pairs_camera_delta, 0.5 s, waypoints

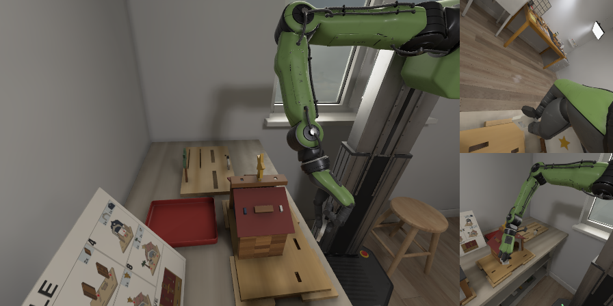R 230 175 496, -21 95 22, 84 29 -46, 0, tips 15 36 125, 16 54 126, 6 44 66, -10 42 59. Base. Camera 536, 4 -87 -50

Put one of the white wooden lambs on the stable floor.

position x=-3 y=+8 z=+53 rotation rx=+0.3 ry=+28.8 rz=+17.7 thumb thumb_x=+1 thumb_y=+7 thumb_z=-2 index index_x=+1 index_y=-7 index_z=-2 middle middle_x=+0 middle_y=+0 middle_z=+1 ring ring_x=+0 ring_y=+0 ring_z=+0 | base forward=+0 left=+0 turn_left=+0.0
